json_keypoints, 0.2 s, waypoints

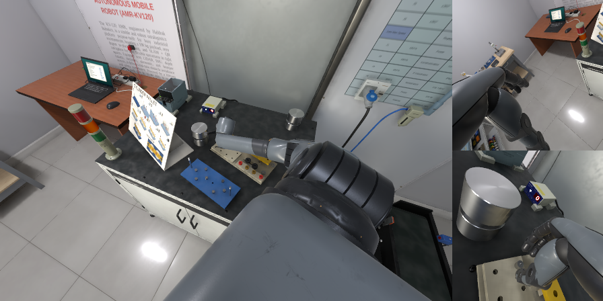R 570 -513 56, 2 -2 -100, 76 -65 3, 32, tips 17 22 123, 26 71 124, 6 71 124, -13 40 66. L 429 392 634, 0 0 -100, -100 0 0, 96, tips 17 13 122, 29 -106 123, 6 -107 125, -18 -107 121. Base. Head -47 51. Camera 102 -55 755, 43 -46 -78, -73 -68 0
{"right": {"points": [567.4, -511.0, 175.6, 550.6, -496.1, 54.9, 590.0, -530.1, 56.4], "thumb": [16.6, 22.3, 123.5], "index": [25.7, 70.7, 124.4], "middle": [5.6, 70.9, 124.3], "ring": [-13.1, 40.4, 66.4]}, "left": {"points": [428.7, 391.8, 754.3, 370.7, 391.8, 634.3, 486.7, 391.8, 634.3], "thumb": [16.9, 12.7, 121.9], "index": [29.1, -106.0, 123.5], "middle": [5.6, -106.9, 124.6], "ring": [-18.0, -107.0, 121.0]}, "base": [0.0, 0.0, 0.000], "head": [-0.820, 0.891]}

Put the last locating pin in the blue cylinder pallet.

{"right": {"points": [567.9, -511.2, 159.3, 555.7, -500.1, 38.8, 585.8, -526.3, 40.0], "thumb": [16.6, 29.6, 123.5], "index": [25.4, 64.0, 124.4], "middle": [5.6, 64.1, 124.3], "ring": [-13.2, 40.4, 66.5]}, "left": {"points": [428.7, 391.6, 754.2, 370.7, 391.6, 634.2, 486.7, 391.5, 634.2]}, "head": [-0.821, 0.889]}
